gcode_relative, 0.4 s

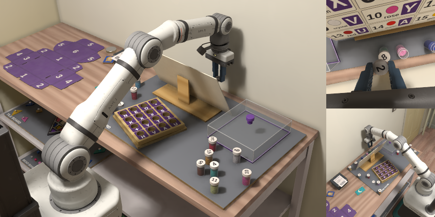R 760 -40 121, -1 -1 -100, 16 99 -1, 27. Base. Camera -397 -885 996, 57 58 -58, 68 -73 -5

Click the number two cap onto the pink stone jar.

G91 G1 X6.5 Y43.9 Z-24.0 A0.0 B0.0 C0.0 S15.4
